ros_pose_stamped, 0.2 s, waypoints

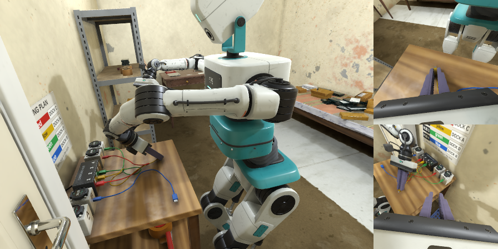R 461 -300 182, 48 52 -71, 74 -68 0, 19. L 374 -87 17, -54 -33 -77, -53 85 0, 11. Base. Camera 347 692 511, -13 -90 -41, -98 17 -7
right_pose: {position: {x: 0.4606, y: -0.3005, z: 0.1817}, orientation: {x: -0.845, y: -0.371, z: -0.352, w: 0.152}}
right_gripper: {position: 0.0192}
left_pose: {position: {x: 0.3741, y: -0.0870, z: 0.0169}, orientation: {x: 0.257, y: -0.905, z: 0.092, w: 0.325}}
left_gripper: {position: 0.0113}
base: {forward: 0.0000, left: 0.0000, turn_left: 0.000}

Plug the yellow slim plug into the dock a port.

right_pose: {position: {x: 0.4608, y: -0.3004, z: 0.1815}, orientation: {x: -0.846, y: -0.371, z: -0.352, w: 0.152}}
left_pose: {position: {x: 0.3740, y: -0.0870, z: 0.0269}, orientation: {x: 0.259, y: -0.906, z: 0.093, w: 0.322}}
left_gripper: {position: 0.0002}
base: {forward: -0.0001, left: 0.0000, turn_left: 0.000}
